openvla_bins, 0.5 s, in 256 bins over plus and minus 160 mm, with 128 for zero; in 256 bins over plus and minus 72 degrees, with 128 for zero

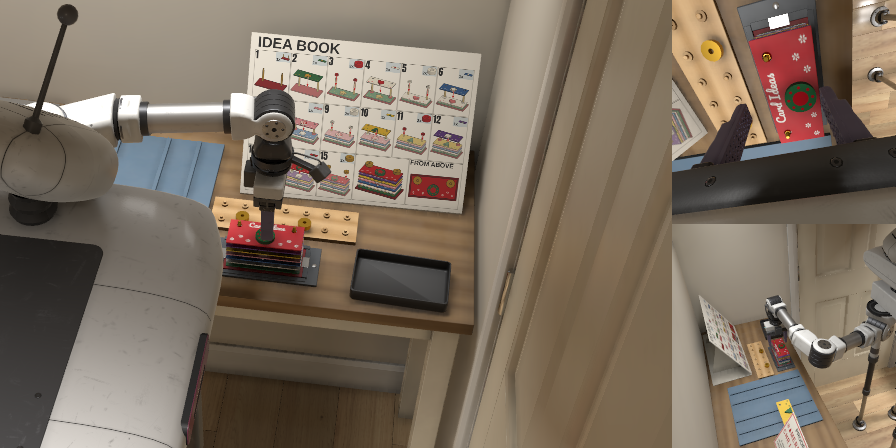R -113 -12 1923, -7 71 70, -8 69 -72, 70. Base. Camera 1434, 7 -72 -69

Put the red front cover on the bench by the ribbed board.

123 144 139 128 128 128 161 128 128 128
